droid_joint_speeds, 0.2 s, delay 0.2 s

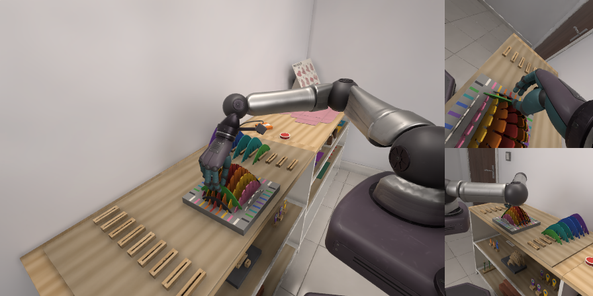R joints 38 86 91 102 -60 63 -47, 446 203 116, 0 0 -100, -26 97 0, 14, tips 15 32 124, 24 61 126, 6 61 125, -10 40 65, -21 39 59. Torso joints 665. Base. Camera 14 503 524, 71 -52 -48, -61 -79 -5

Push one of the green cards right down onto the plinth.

[0.00, 0.02, -0.04, 0.01, -0.02, -0.04, -0.01, 0.85, 0.000, 0.000, 0.000, 0.000, 0.000, 0.000, 0.000, 0.000, 0.000, 0.000, 0.000, 0.000, 0.000, 0.000, 0.000, 0.000, 0.000, 0.000, 0.00]
